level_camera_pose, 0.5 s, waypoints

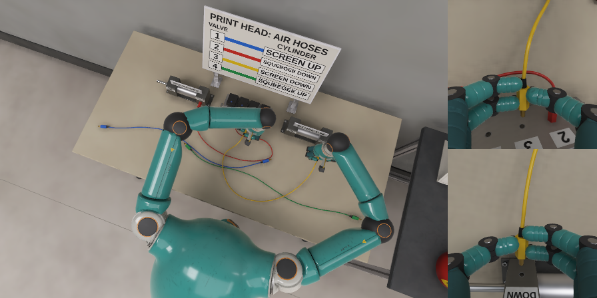R 376 1188 263, 1 100 1, -96 1 29, 4, tips 0 -12 130, 12 8 131, -12 10 131. L 82 1190 374, -24 97 9, -88 -26 41, 4, tips 0 12 130, 12 -8 131, -12 -10 131. Base. Camera 1238, -1 97 25, 100 1 0
R594797316501600501404501529004t500500500i500500500m500500500 L520797344476597509412474541004t500500500i500500500m500500500 B500500500

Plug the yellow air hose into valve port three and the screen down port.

R595801319501600501404501527000t500518487i500485491m500484491 L522801347476597510412474541000t500483488i500515490m500516489
